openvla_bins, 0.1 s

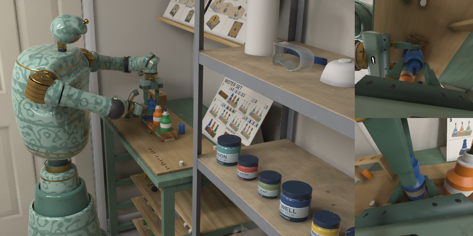R -132 -35 2359, 78 14 60, 55 28 -78, 50. L -133 -83 2338, -1 94 34, 87 -16 47, 49. Base. Camera 873, 0 -94 -35

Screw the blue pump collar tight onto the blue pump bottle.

128 128 128 128 128 128 96 128 128 128 129 89 114 114 128 128 128
